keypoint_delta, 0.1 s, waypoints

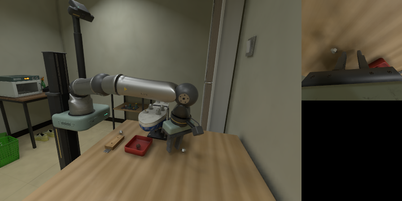R 91 309 469, -10 98 18, -87 0 -50, 30. Base. Camera 348, 0 25 97, 100 -1 0

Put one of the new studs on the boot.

R515498520506503486514505474 B500499500
